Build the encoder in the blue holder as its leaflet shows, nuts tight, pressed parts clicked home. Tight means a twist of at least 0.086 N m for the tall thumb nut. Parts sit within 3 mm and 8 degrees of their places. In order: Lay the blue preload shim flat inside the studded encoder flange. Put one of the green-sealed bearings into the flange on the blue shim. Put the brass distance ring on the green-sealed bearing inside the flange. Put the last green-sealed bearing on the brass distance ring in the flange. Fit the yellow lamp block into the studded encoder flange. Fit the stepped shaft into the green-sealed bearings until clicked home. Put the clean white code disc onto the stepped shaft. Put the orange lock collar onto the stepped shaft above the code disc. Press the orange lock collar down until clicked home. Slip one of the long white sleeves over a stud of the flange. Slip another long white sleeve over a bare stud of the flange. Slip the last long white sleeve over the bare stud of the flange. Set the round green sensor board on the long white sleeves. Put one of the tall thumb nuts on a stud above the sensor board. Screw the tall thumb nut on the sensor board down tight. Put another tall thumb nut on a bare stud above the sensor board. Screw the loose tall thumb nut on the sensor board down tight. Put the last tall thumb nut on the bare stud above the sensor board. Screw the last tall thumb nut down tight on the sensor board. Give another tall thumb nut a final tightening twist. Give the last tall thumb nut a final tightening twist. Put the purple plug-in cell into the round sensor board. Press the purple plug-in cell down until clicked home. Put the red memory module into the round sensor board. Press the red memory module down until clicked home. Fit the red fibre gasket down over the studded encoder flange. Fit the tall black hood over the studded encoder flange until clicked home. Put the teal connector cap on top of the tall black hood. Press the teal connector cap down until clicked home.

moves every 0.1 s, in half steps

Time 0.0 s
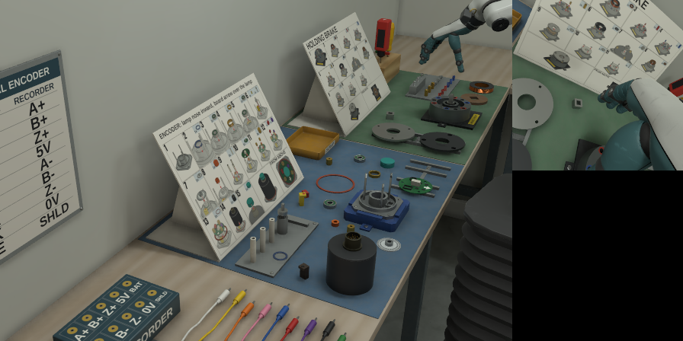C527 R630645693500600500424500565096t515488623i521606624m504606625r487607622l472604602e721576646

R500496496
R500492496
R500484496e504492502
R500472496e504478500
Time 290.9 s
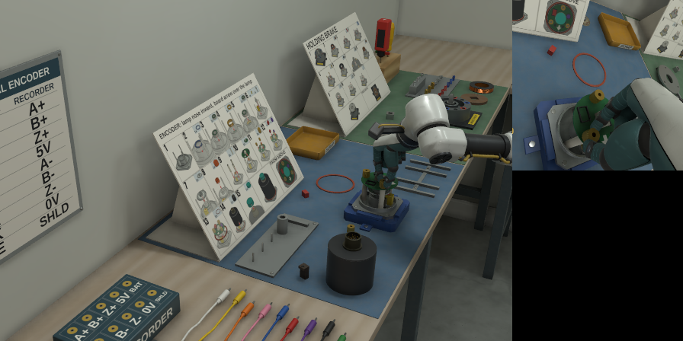C527 R570671568500600500466500594004t515534624i516560625m506545563r490543556l478541551e655642561

R503494501500496500500t500505499i500495499
R503492501500490500500t500499500i500501500
R504490500500466500500t500497500i500503500
R503488498500436500500t500497500i500504500
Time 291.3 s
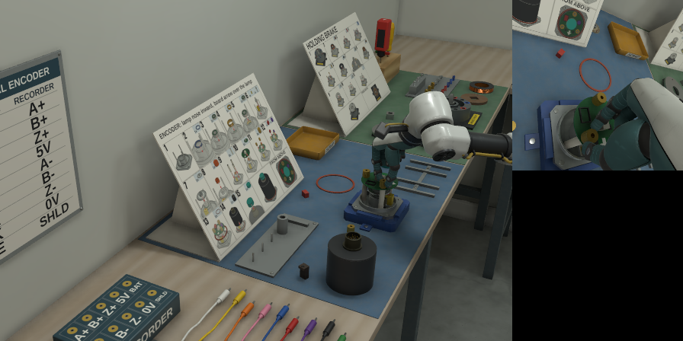C527 R570670568501600500451500587008t515532625i516563625m506545563r490543556l478541551e657643562

R503492501500410500500
R503496501500398500500t500498500i500501500
R503498501498392501500m500501503r500499502l501498503
R502496499498388501500m500498507r500498506l500498505
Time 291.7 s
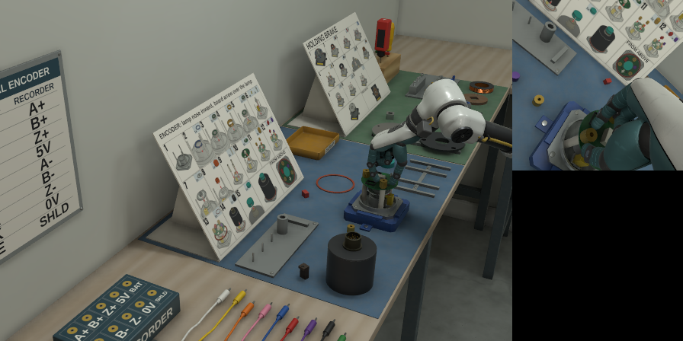C527 R570670568501600500409501541011t515530625i516565626m506546563r490543556l478541552e665650573

R502496499500388500500m500498508r500499504
R501496497500388500500i499500500m500499505r500497504
R501496497498388501500m500501503r500498504l501500502
R502496499497390499500m500500502
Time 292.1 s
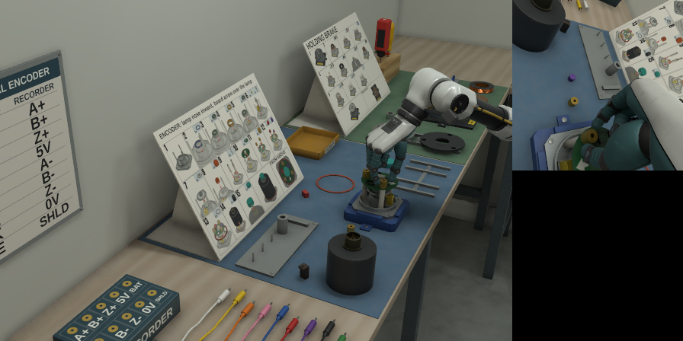C527 R570670568500600501411500454010t515529625i515565626m507544571r490539563l478539557e664649594

R502498499499388498500m500500502l501500502
R502496499499388498500m500500502r500501502l500500502
R501496497497388499500m500500502
R500498500497392499500
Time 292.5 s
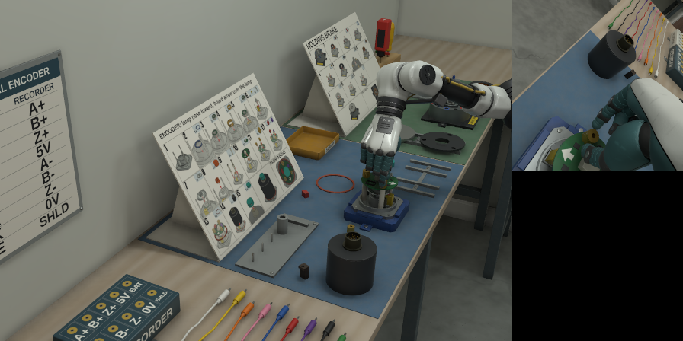C527 R569670568500600501471501404010t515529625i515565626m507544574r490540566l478539559e652640604

R502502499497402499500
R502502499499416498500
R503502498500448500500t499498500
R503498498500478500500
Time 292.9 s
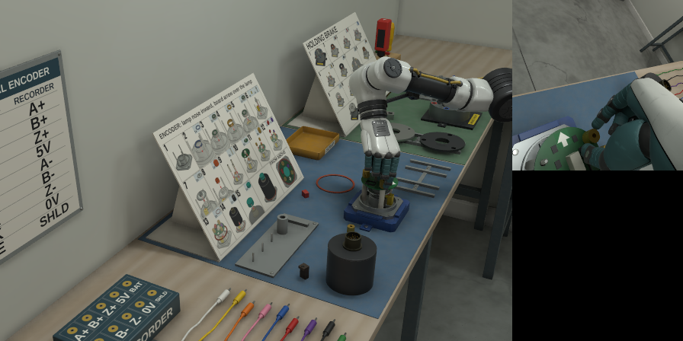C527 R569671568500600500518500402010t515530625i515565626m507544574r490540566l478539559e640631595

R504496500
hold
hold
Rt500505500i501494500
